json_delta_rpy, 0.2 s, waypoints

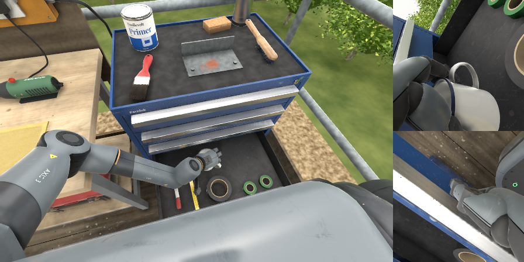R 104 -288 104, 100 -1 7, 7 1 -100, 0, tips 66 95 79, 27 74 101, 6 77 107, -15 71 102. L 374 -133 105, 40 1 -92, -16 99 -6, 72, tips 18 -2 124, 27 -89 125, 6 -92 125, -16 -88 121. Camera 117 -17 832, 51 -13 -85, -24 -97 0

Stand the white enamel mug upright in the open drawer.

{"right": {"position": {"x": -1.0, "y": 0.2, "z": 0.1}, "rotation": {"roll": 0.0, "pitch": 0.1, "yaw": 0.0}, "thumb": {"thumb_x": 0.5, "thumb_y": 0.3, "thumb_z": 0.0}, "index": {"index_x": 0.0, "index_y": -0.5, "index_z": -0.5}, "ring": {"ring_x": 0.0, "ring_y": 0.1, "ring_z": -0.5}}, "left": {"position": {"x": 9.7, "y": 4.2, "z": -33.9}, "rotation": {"roll": -0.5, "pitch": 0.1, "yaw": 1.5}, "grip": 0.60, "thumb": {"thumb_x": 3.0, "thumb_y": -40.1, "thumb_z": -5.1}, "index": {"index_x": -1.9, "index_y": 20.8, "index_z": -1.1}, "middle": {"middle_x": 0.0, "middle_y": 12.4, "middle_z": -1.0}, "ring": {"ring_x": -0.1, "ring_y": 5.3, "ring_z": 0.0}}}
